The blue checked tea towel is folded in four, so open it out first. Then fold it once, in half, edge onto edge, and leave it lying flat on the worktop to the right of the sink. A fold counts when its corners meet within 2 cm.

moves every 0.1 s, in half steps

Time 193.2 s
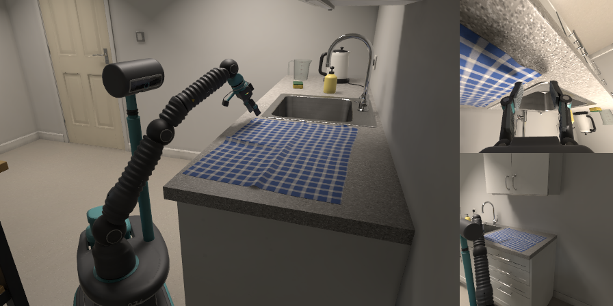C524 R533599598549584525457498590050e438601535

R517528490499500496500
R509526493
R503522496
hold
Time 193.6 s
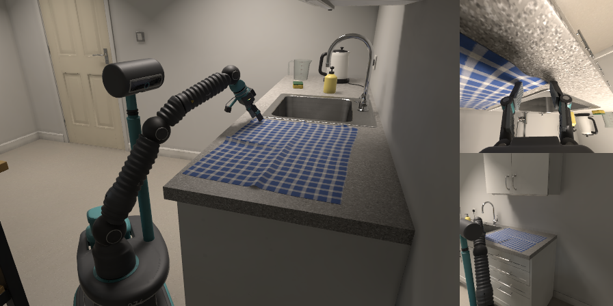C524 R535604596550583524457500590050e435598532

R500508500
R500506502500500500500
hold
hold
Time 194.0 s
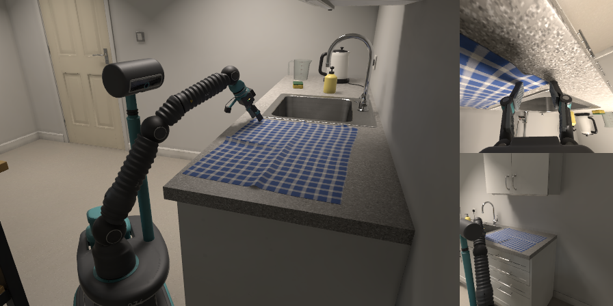C524 R535604596551583524457501590050e434597532

R502506502500500502494
R504506503500500502488
R502506502
R500504500502500502482
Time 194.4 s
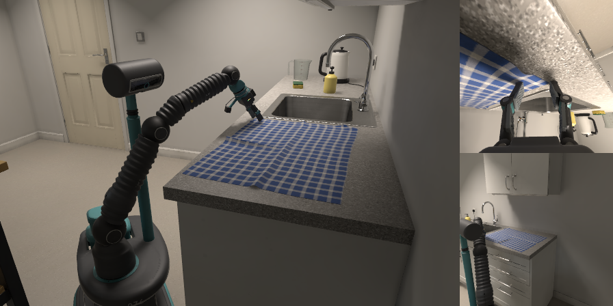C524 R535604596551583524457501590050e435598532

hold
R502506502500500500490
R501506504500500500493
R500506502500500502490
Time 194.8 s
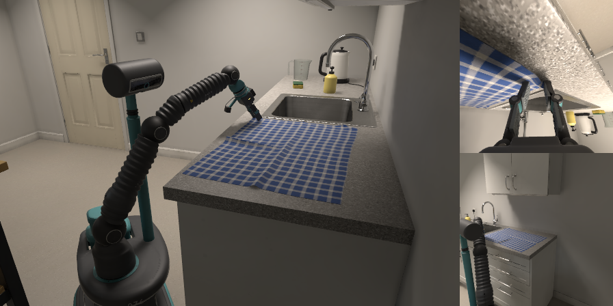C524 R535603596551583524457501590025e434598532

hold
R502508502502500502493
hold
R500508502500500502493
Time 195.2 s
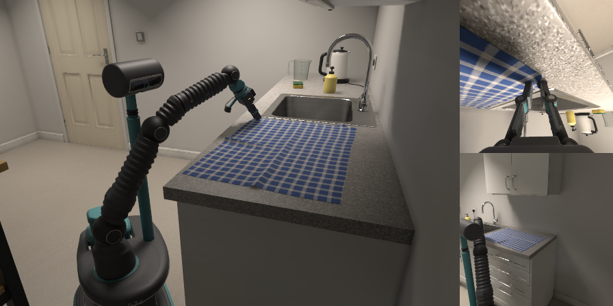C524 R535603596551583524457500590014e435598532

R500508502500500502493
hold
R500508502500500500495
hold
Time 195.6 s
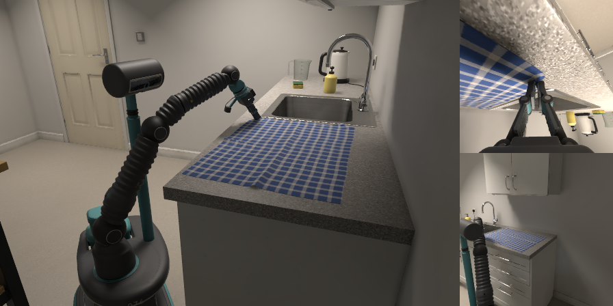C524 R535604596551583524457500590002e434597532

R500506502500500502500
R502504500500500502500
R506494497502500498500
R513482492503500494500
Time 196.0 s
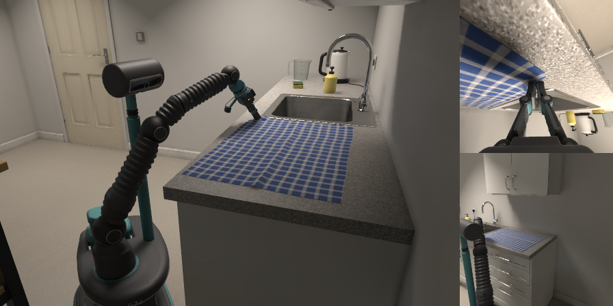C524 R535603596551582524457500590002e434597532

R518470484503500492500
R521466481503500490500
R523466479506500489500
R521470481503500490500
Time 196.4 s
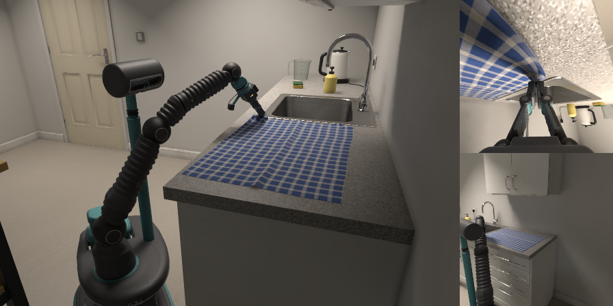C524 R540597592557578527457500590002e436598531

R512484487
R504496499500502498500
hold
hold
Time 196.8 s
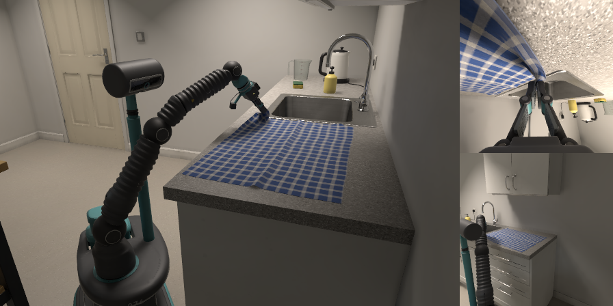C524 R542595591559577526458501591002e437598530

hold
hold
R514492486503500496500
R532486470505502493500
R548480456507506491500
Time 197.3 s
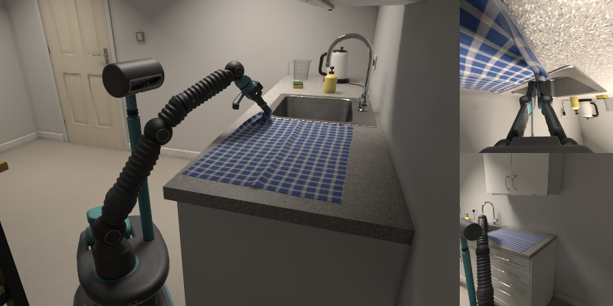C524 R546593586561574528459500591002e438598529

R556478447510510487500
R560476432512514487500
R560470419514518488500
R557472411514520490500
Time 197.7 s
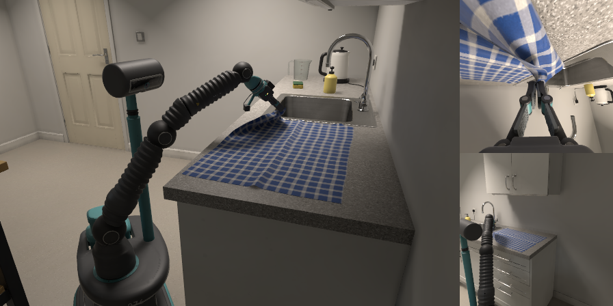C524 R559587571570566527469495595002e442599524

R547474406514522490500
R542474403513522492500
R540476401513522492500
R540482399513524492500
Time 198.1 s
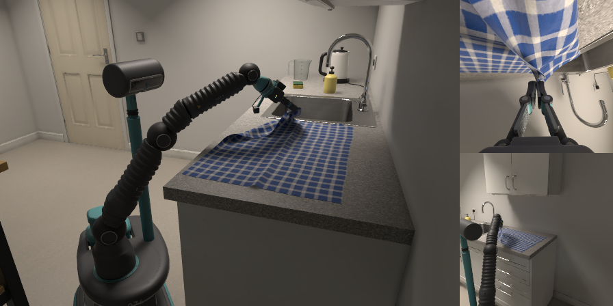C524 R568582550578559521484487598002e444598516

R534486398511524491500
R524490396511522493500
R511490392511522495500
R497492391510522497500
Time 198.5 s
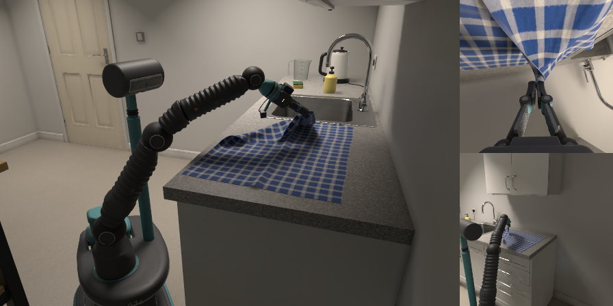C524 R572580527583554513499479598002e441596509

R485494393510522499500
R474496393510522501500
R468498395510522503500
R460500398509522505500
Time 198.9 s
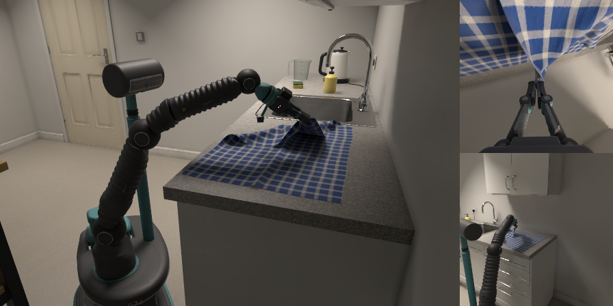C524 R567580504584554504515471595002e433591501

R453502401509522505500
R446506406509522505500
R438508411511522506500
R426508419511522508500
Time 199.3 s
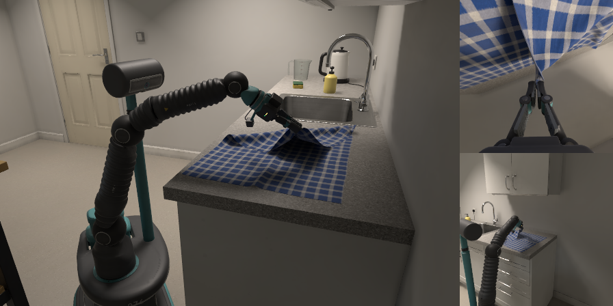C524 R554581485582557495530464588002e420586497

R417508428511522512500
R412508437511522512500
R407508445513522512500
R404510448512524514500
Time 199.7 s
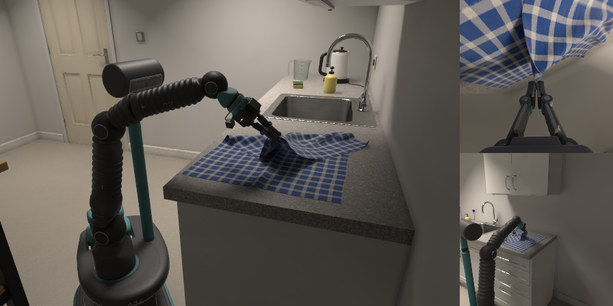C524 R538583473577563489544460580002e405583497

R404514452512524514500
R401516458512524514500
R398516464512524516500
R396518476512524518500
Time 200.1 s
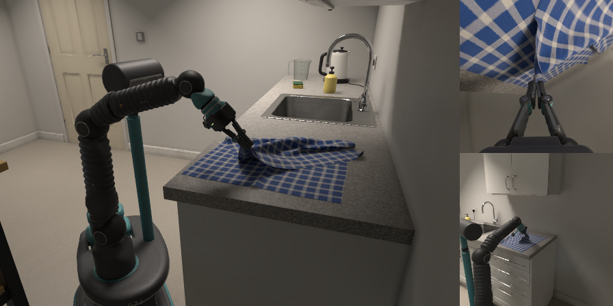C524 R513586463566573482563458566002e391581499

R397522488514524518500
R395526498514524518500
R398532504514524518500
R410534512514522518500
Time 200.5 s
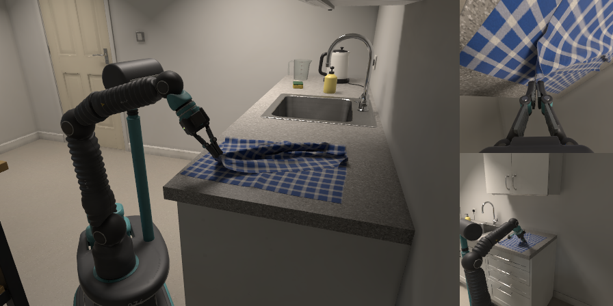C524 R491593463554582479578461549002e378582504

R423534516512518516500
R439530516510514514500
R454524514509510511500
R475516509505506507500
